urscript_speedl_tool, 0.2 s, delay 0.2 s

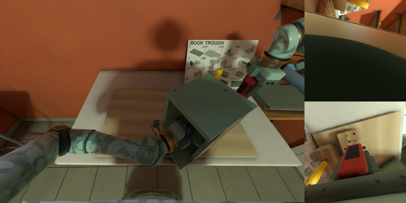R 398 340 353, -1 100 1, -2 1 -100, 42. L 171 377 215, 87 0 50, 0 -100 -1, 15. Base. Head 0 50. Camera 557, 0 77 64, 100 0 0

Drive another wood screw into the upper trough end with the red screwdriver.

speedl(in_tool([-0.001, -0.002, 0.003, 0.00, 0.00, 0.00]), a=5) # right
rq_move(181) # right
speedl(in_tool([0.000, 0.000, 0.000, 0.00, 0.00, 0.00]), a=5) # left
rq_move(255) # left
set_base([0.000, 0.000, 0.00])
set_head([0.00, 0.00])
